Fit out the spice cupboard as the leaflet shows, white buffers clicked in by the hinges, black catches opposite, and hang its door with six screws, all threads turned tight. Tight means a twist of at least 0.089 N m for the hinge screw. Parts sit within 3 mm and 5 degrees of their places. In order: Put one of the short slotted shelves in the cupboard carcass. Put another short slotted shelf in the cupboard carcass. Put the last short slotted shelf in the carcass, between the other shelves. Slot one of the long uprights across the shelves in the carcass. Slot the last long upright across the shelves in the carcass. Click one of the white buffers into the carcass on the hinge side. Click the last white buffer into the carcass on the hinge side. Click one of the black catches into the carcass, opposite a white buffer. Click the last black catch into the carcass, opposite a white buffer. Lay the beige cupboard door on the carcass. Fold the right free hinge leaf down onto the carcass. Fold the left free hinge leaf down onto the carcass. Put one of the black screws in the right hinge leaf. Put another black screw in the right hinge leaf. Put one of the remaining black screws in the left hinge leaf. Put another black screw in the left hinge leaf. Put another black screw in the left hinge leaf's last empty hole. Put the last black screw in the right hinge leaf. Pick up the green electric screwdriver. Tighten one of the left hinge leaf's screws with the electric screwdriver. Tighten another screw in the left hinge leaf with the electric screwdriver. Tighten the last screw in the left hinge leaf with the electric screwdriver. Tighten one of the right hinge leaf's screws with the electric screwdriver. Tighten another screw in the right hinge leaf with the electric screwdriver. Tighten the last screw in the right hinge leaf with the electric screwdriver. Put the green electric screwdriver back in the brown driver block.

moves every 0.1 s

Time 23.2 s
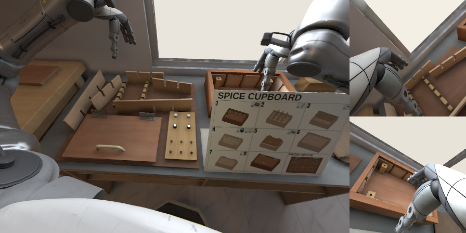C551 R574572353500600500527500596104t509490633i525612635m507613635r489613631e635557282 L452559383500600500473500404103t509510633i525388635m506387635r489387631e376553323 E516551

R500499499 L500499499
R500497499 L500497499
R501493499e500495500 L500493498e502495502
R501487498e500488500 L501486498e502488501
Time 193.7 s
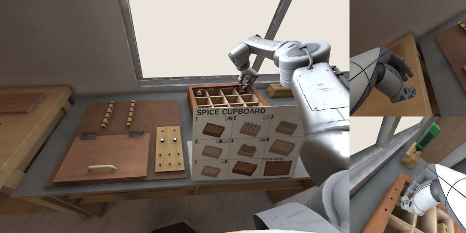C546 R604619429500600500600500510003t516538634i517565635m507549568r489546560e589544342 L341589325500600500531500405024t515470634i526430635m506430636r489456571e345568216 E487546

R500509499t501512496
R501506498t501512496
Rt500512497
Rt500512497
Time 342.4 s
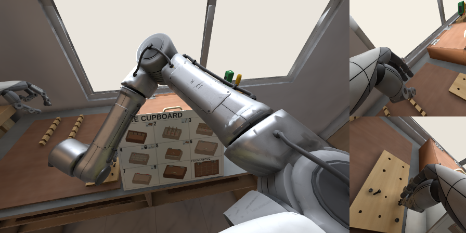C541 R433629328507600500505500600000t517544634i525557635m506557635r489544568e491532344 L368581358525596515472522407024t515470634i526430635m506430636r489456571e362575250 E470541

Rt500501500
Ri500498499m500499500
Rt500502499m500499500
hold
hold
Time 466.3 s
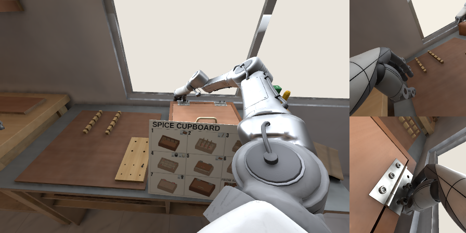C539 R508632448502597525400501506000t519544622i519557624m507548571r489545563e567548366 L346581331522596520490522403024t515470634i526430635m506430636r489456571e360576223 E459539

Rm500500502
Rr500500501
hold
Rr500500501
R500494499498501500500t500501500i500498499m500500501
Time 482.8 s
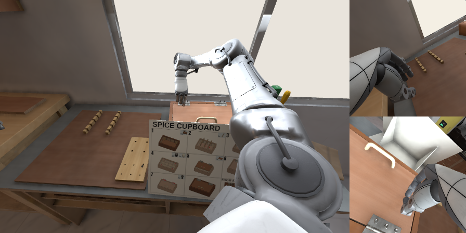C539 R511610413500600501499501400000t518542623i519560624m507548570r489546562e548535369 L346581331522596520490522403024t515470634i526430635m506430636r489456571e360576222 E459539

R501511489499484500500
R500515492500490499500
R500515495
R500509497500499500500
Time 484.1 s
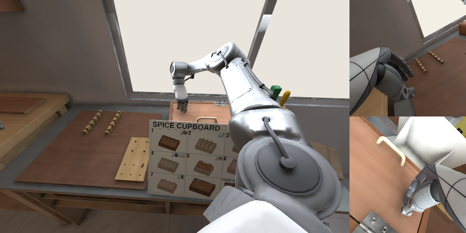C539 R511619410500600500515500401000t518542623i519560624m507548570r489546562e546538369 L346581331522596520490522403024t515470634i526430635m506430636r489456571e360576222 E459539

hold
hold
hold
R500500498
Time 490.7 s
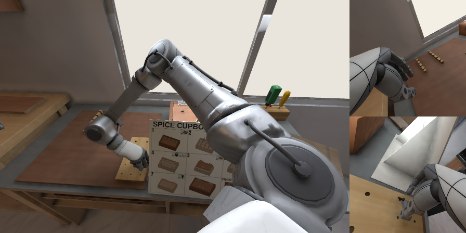C539 R463635334508600498595491470007t517534623i518568624m507547580r489544571e495534359 L346581331522596520490522403024t515470634i526430635m506430636r489456571e360576223 E459539

R503507500
R502506500
R501505500
hold
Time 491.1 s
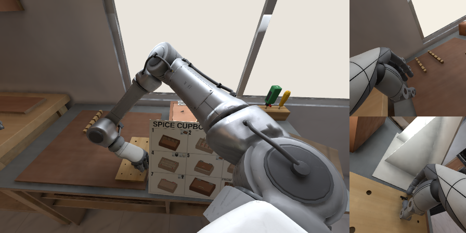C539 R464638334508600498595491470007t517534623i518568624m507547580r489544571e494536359 L346581331522596520490522403024t515470634i526430635m506430636r489456571e360576223 E459539

hold
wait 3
R501500499t501505500i501496500
Rt501506500i501494500
Rt501506500
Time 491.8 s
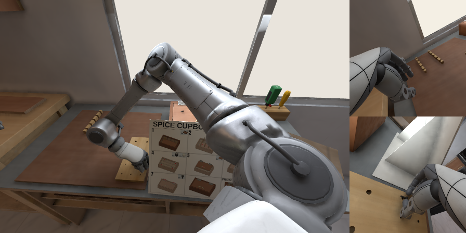C539 R463638334508600498595491470002t518538623i519564624m507547580r489544571e494536359 L346581331522596520490522403024t515470634i526430635m506430636r489456571e360576223 E459539

Rt501506500i500494500
Rt501506500i500494500
Rt500502499i500499499
Rt501504498i501496497m500500499r500500499
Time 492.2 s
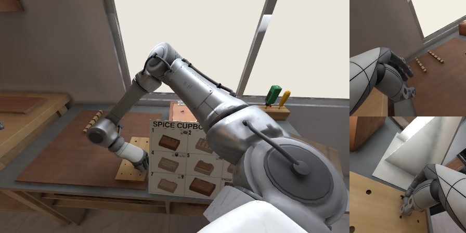C539 R463638334508600498595491470000t518542623i519561625m507547580r489544571e494536359 L346581331522596520490522403024t515470634i526430635m506430636r489456571e360576223 E459539

Rt500505497i501495496m500500496r500500497
hold
Rt500505498m500500497r500500497
Rt500505498i500496499m500500497r500500497
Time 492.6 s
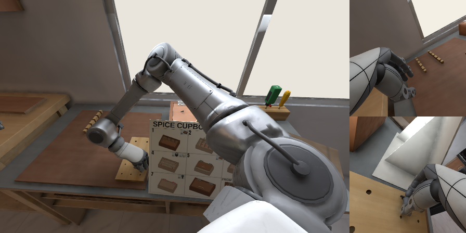C539 R463638334508600498595491470000t518542622i519560623m507547576r489544568e494536359 L346581331522596520490522403024t515470634i526430635m506430636r489456571e360576223 E459539

Rt500504499i500498500m500500497r500500497
Rt500504499m500500497r500501497
hold
hold
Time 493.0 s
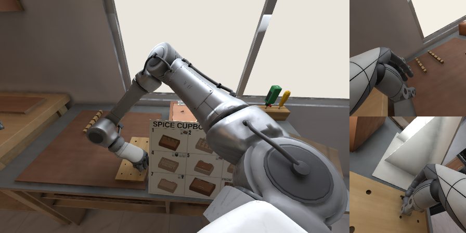C539 R463638334508600498595491470000t518542623i519560624m507547573r489544565e494536359 L346581331522596520490522403024t515470634i526430635m506430636r489456571e360576223 E459539

Rt500504498i501497498
R501499500t500505498i501496498
Rt500505498m500500499r500501499
R501497499t500505498m500500498
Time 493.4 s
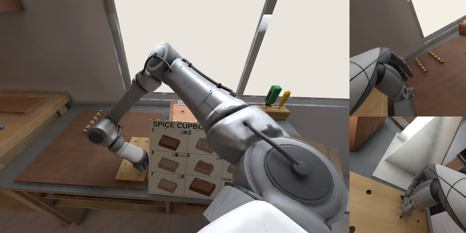C539 R463638334508600498595491470000t518542623i519560623m507547573r489545564e494536359 L346581331522596520490522403024t515470634i526430635m506430636r489456571e360576223 E459539

R501496499t500505498r500501498
R501495500t500505498
R501496500
hold
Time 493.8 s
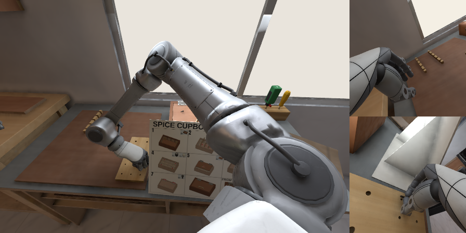C539 R463636334508600498595491470000t518542623i519560623m507547571r489546562e494535359 L346581331522596520490522403024t515470634i526430635m506430636r489456571e360576223 E459539

hold
hold
R497491499
R493483500
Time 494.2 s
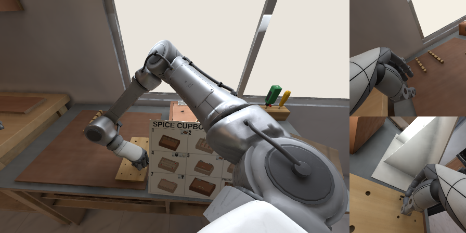C539 R462634333508600498595491470000t518542623i519560623m507547571r489546562e494534359 L346581331522596520490522403024t515470634i526430635m506430636r489456571e360576223 E459539

R489477500
R487475501500501500500
R485469506499505502500
R486465512498509505500
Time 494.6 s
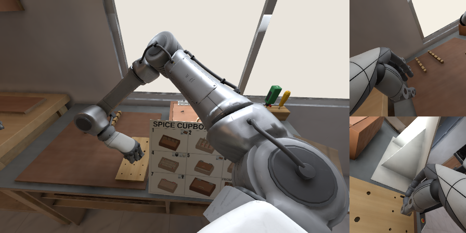C539 R456623335507600497594493466000t518542623i519560623m507547571r489546562e495529358 L346581331522596520490522403024t515470634i526430635m506430636r489456571e361576223 E459539

R492469518497514507500t500506498m500501499
R499475521497516508500t500506498e528490510
R504482522496518508500t500506498e531494511
R506486522496518508500t500506497
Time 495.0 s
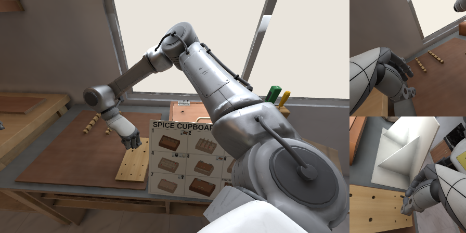C539 R455614344494599492584500445000t518543623i519560624m507548570r489546562e506524362 L346581331522596520490522403024t515470634i526430635m506430636r489456571e360576223 E459539

R508490522497518508500
R508492523497518509500
R509492522497518509500
R509493521496518508500
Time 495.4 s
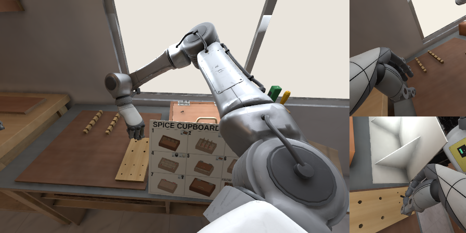C539 R457610353480598491566506425000t518543623i519560624m507548570r489546562e522524366 L346581331522596520490522403024t515470634i526430635m506430636r489456571e360576222 E459539

R509493521497518508500
R509492521497518508500
R509492521497518509500
R509492521497518509500
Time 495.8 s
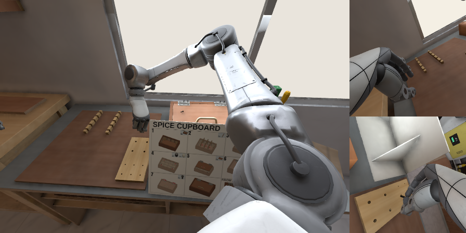C539 R460607362467594493544509411000t518543623i519560624m507548570r489546562e537526367 L346581331522596520490522403024t515470634i526430635m506430636r489456571e360576223 E459539

R509493521497518509500
R508493520496518509500
R509494520497518508500
R509493520497518508500
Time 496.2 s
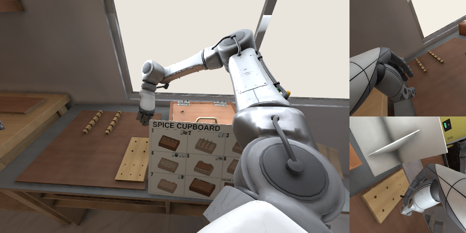C539 R462605371455589499518508402000t518543623i519560624m507548570r489546562e550528367 L346581331522596520490522403024t515470634i526430635m506430636r489456571e360576222 E459539

R510493519498518508500e526503496
R510494519499519508500e526502495
R510495519500519507500e526503494
R511496519500519507500e525505494
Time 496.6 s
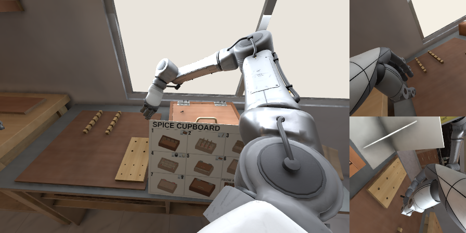C539 R466602380447584510491507401000t518543623i519560624m507548570r489546562e562529365 L346581331522596520490522403024t515470634i526430635m506430636r489456571e360576223 E459539

R511497518500519507500e524503493
R511497518501519507500
R512498517502519506500
R513499516502519505500t500506498i500496499
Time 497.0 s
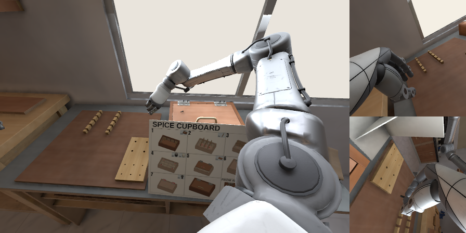C539 R470602389445579526464506407000t518543623i519560624m507548570r489546562e573529361 L346581331522596520490522403024t515470634i526430635m506430636r489456571e360576223 E459539

R513499516503520504500t500506498
R513500516503520504500t500506497
R513501515504519504500t500505497
R513502515504519503500t500505497
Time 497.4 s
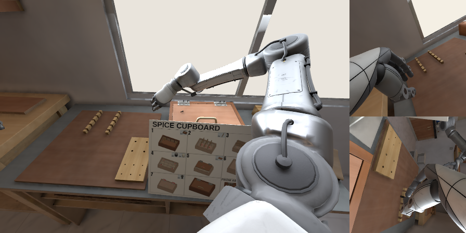C539 R476602397451575544439507421000t518543622i519560624m507548570r489546562e582530357 L346581331522596520490522403024t515470634i526430635m506430636r489456571e360576223 E459539

R513502515505520502500t500505498
R513502515505520502500t500505498
R513503514505519502500t500505498
R512502514504518502500t500505498
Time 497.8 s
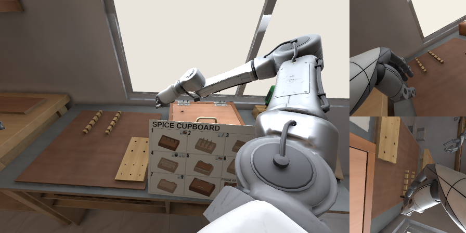C539 R482604404464571561419509442000t518543622i519560624m507548570r489546562e588529353 L346581331522596520490522403024t515470634i526430635m506430636r489456571e360576223 E459539

R508501508503512501500t500505498
Rt500505498
Rt500505498
Rt500505498
Rt500505498
Rt499505498
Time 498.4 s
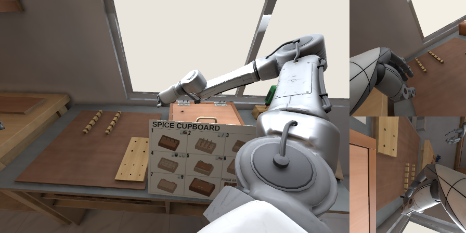C539 R483604406468569565415510448000t518543623i519560624m507548570r489546562e590529352 L346581331522596520490522403024t515470634i526430635m506430636r489456571e360576223 E459539

Rt499505498
R499498498t499505498
Rt499505497
Rt499505497
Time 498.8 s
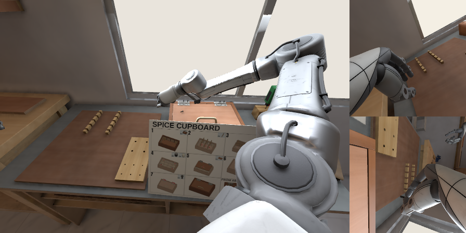C539 R483604406468569565415510448000t518543622i519560624m507548570r489546562e589529352 L346581331522596520490522403024t515470634i526430635m506430636r489456571e360576223 E459539

Rt499505498
Rt499505498
R502500502501504501500t499505499i501495498 L506500501498500497500
R507501509503512501500t499505498 L517503505494499493500
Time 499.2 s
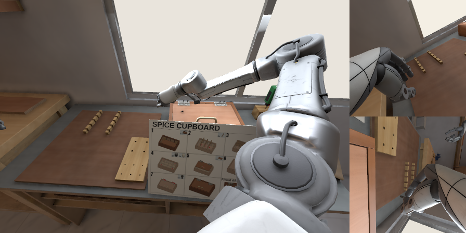C539 R484604407470569567413510451000t518543622i519560624m507548570r489546562e590529352 L348582331524595518491521403024t515470634i526430635m506430636r489456571e360575223 E459539

R511503514504517501500t499505498 L527505510490498489500
R513502516504519502500t499505498 L533506513488498486500
R513503516504520502500t499505498 L534506514488498485500
R513503516505520502500t499505498 L535508513488498484500
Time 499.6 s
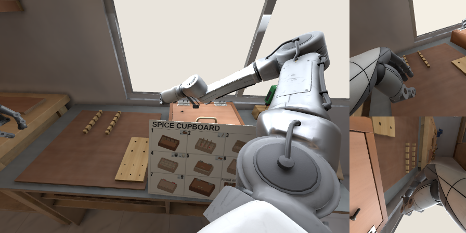C539 R489606415489564576403509478000t518543622i519560624m507548570r489546562e589528352 L362584336543590503496505400024t515470634i526430635m506430636r489456571e362575232 E459539

R512503516505520501500t499505498 L534507513488498484500
R512503516505520501500t499505498 L534508512488498485500
R512502516505520502500t499505498 L534508513487497485500
R512502516505519502500t499505498 L535508513487498485500
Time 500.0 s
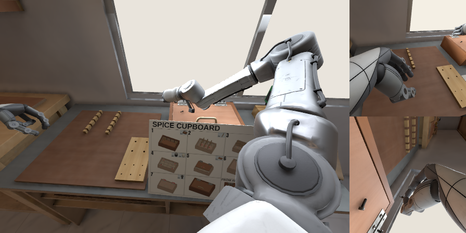C539 R496607422509559580400507506000t518543622i519560624m507548570r489546562e586528354 L377588342562578490499487401024t515470634i526430635m506430636r489456571e367575241 E459539

R512502516505519501500t499505498 L535508513488498485500
R512503516505520501500t499505498 L535509512488498485500
R512504517505520501500t499505498i501495497 L534509512488497484500
R512505518505520502500t499505498 L535510512487497484500
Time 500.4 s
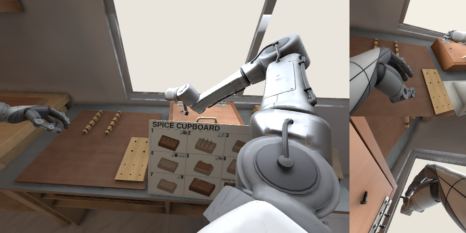C539 R502609430530555578406504533000t518543622i519560624m507548570r489546562e581530357 L392591347578559479497470405024t515470634i526430635m506430636r489456571e373577250 E459539

R511507518505519502500t499505498 L535511512487498485500
R511509515504517501500t499505498 L536512512488498485500
R509511512503512500500t499505498 L535513511488498485500
R505511506502507500500t499505498 L535514511488498485500
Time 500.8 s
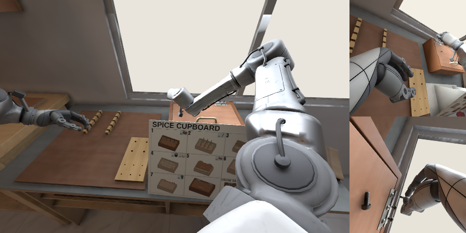C539 R507613436545552573415500552000t518543622i519560624m507548570r489546562e575534361 L407596352589536473491454411024t515470634i526430635m506430636r489456571e381581257 E459539

R503509502t499505498i501496498 L536514511488497485500
Rt499503499i500497499m500500501r500500501 L536515511488497485500
R500500499t499503499m500499502r500499502 L536515510488498485500
Rt499503499m500499503 L536516510487498485500
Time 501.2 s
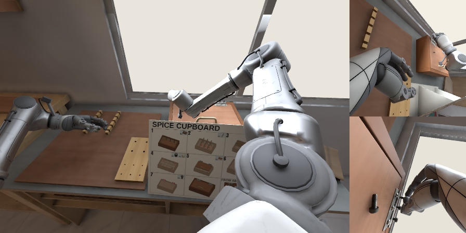C539 R507615436546551572416500554000t519544622i519559624m507548571r489545564e573536362 L422601358595511471483442420024t515470634i526430635m506430636r489456571e390586264 E459539

Rt499503499 L537518510487497485500
Rt500502499i500498499r500500501 L537519511488497485500
L537519511488498485500
Rt500503499i500497498 L537518510488498485500
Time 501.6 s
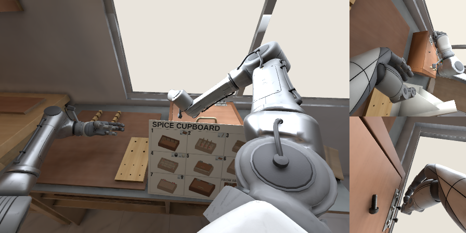C539 R507615436546551572416500554000t519545622i519558623m507547573r489545565e573536362 L437608363596484475471433431024t515470634i526430635m506430636r489456571e401590270 E459539

Rt500503499i501497498 L534516508489497486500
Rt500503499i501496498m500500499r500500499 L529514506490498488500e526491517
Rt500504499m500501498r500500498 L519508504493499492500e520484517
Rt500502500i500498500 L509502501497499497500e511488511
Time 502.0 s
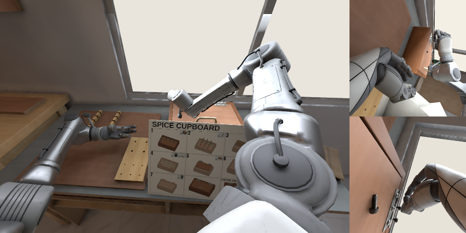C539 R507615436546551572416500554000t519545622i520558623m507548571r489545563e573536362 L447613367592467480462431439024t515470634i526430635m506430636r489456571e411588276 E459539

Rm499500500r499500500 Le504496504
Rm500500501r500500501
Ri500497499m500499502
Rm500500502r500500501 L501498496
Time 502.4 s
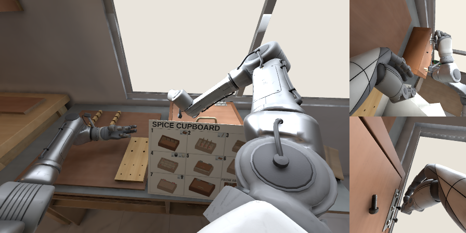C539 R507615436546551572416500553000t519545622i519558624m507547572r489545564e573536362 L447613367592467481462430439024t515470634i526430635m506430636r489456571e411588277 E459539

Rt500503499
Rr500500501
R500498498
R500493496498502503500t500500499i500499499m500500502r500499502
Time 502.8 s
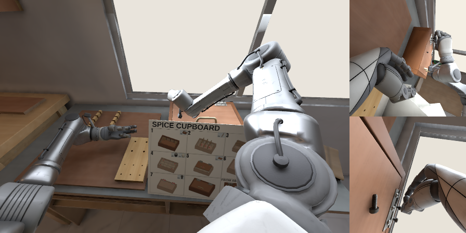C539 R507615436546552572416500554000t519545622i519558624m507547573r489545565e573536362 L447613367593467481463430439024t515470634i526430635m506430636r489456571e411589276 E459539

R500487493496505506500t499495500i500503500r500499504
R501486489494508509500t498491500i499507500m500500502r500499505
R501490487492510512500t498491500i499507500m500500502r500499505
R502494486491511513500m500500502
